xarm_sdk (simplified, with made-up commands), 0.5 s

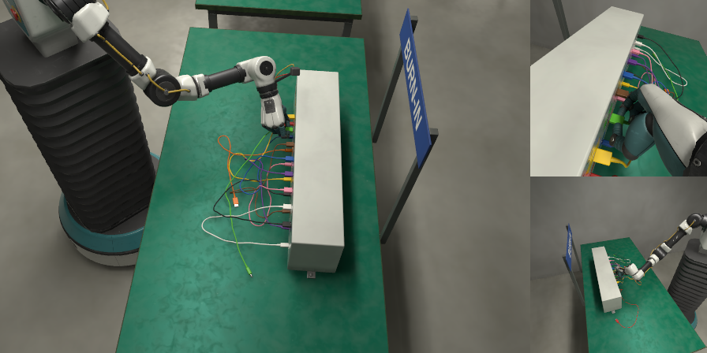R 425 -593 109, 35 -28 -89, -71 -70 -6, 3, tips 17 33 106, 18 57 108, 6 45 63, -10 43 56, -22 42 51. Base. Camera -325 -1326 1344, 38 43 -82, 77 -63 3
arm.set_servo_cartesian([424.8, -592.6, 108.8, -176.4, -26.4, -46.7])
arm.set_gripper_position(26)
arm.move_thumb(16.7, 33.2, 106.3)
arm.move_index(18.3, 57.5, 108.4)
arm.move_middle(6.3, 44.8, 62.6)
arm.move_ring(-10.1, 42.7, 55.9)
arm.move_little(-21.8, 41.8, 50.5)
base.move(0.0, 0.0, 0.0)

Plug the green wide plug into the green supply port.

arm.set_servo_cartesian([428.1, -593.8, 109.8, -178.1, -27.9, -46.9])
arm.set_gripper_position(0)
arm.move_thumb(20.2, 50.3, 96.3)
arm.move_index(23.3, 36.5, 94.2)
arm.move_middle(6.3, 44.6, 62.7)
arm.move_ring(-10.7, 42.3, 55.5)
arm.move_little(-21.4, 41.8, 50.4)
